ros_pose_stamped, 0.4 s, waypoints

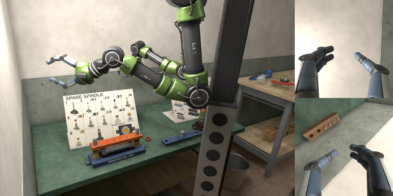R 523 -322 1104, 74 0 -67, 58 50 64, 30, tips 0 -24 145, 12 23 147, -12 23 147. L 512 355 1284, 96 29 4, 4 1 -100, 50, tips 0 35 145, 12 -33 146, -12 -33 147. Base. Camera -31 983 1489, 25 -90 -37, -96 -28 4
right_pose: {position: {x: 0.5230, y: -0.3218, z: 1.1040}, orientation: {x: 0.460, y: 0.790, z: 0.202, w: 0.353}}
right_gripper: {position: 0.0297}
right_thumb: {thumb_x: 0.0000, thumb_y: -0.0239, thumb_z: 0.1452}
right_index: {index_x: 0.0115, index_y: 0.0230, index_z: 0.1465}
right_middle: {middle_x: -0.0115, middle_y: 0.0228, middle_z: 0.1467}
left_pose: {position: {x: 0.5125, y: 0.3552, z: 1.2842}, orientation: {x: -0.556, y: 0.411, z: -0.429, w: 0.581}}
left_gripper: {position: 0.0503}
left_thumb: {thumb_x: 0.0000, thumb_y: 0.0347, thumb_z: 0.1450}
left_index: {index_x: 0.0115, index_y: -0.0329, index_z: 0.1464}
left_middle: {middle_x: -0.0115, middle_y: -0.0326, middle_z: 0.1466}
base: {forward: 0.0000, left: 0.0000, turn_left: 0.000}

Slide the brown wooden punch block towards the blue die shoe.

right_pose: {position: {x: 0.5198, y: -0.3175, z: 1.0517}, orientation: {x: 0.335, y: 0.899, z: 0.122, w: 0.256}}
right_gripper: {position: 0.0295}
right_thumb: {thumb_x: 0.0000, thumb_y: -0.0241, thumb_z: 0.1453}
right_index: {index_x: 0.0115, index_y: 0.0233, index_z: 0.1466}
right_middle: {middle_x: -0.0115, middle_y: 0.0228, middle_z: 0.1468}
left_pose: {position: {x: 0.5122, y: 0.3545, z: 1.2845}, orientation: {x: -0.556, y: 0.411, z: -0.429, w: 0.581}}
left_gripper: {position: 0.0504}
left_thumb: {thumb_x: 0.0000, thumb_y: 0.0349, thumb_z: 0.1450}
left_index: {index_x: 0.0115, index_y: -0.0327, index_z: 0.1462}
left_middle: {middle_x: -0.0115, middle_y: -0.0333, middle_z: 0.1464}
base: {forward: -0.0001, left: -0.0002, turn_left: 0.000}
